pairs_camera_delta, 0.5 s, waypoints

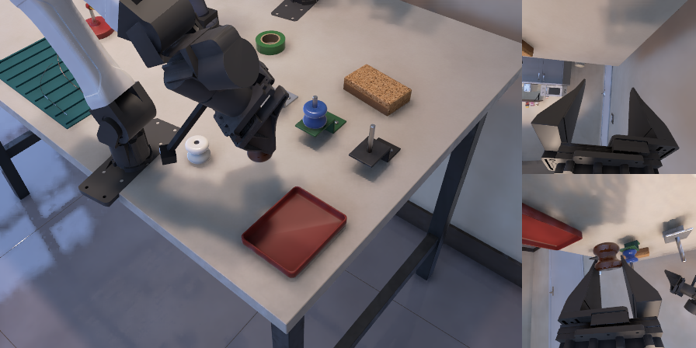R 3 -50 801, 68 25 68, -41 -64 65, 38. L 287 -408 1072, 68 72 8, 64 -65 42, 75. Camera 636, -5 -68 -73

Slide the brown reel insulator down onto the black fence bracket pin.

R: position x=+151 y=-61 z=-42 rotation rx=+0.5 ry=+4.3 rz=+1.3 grip=-10
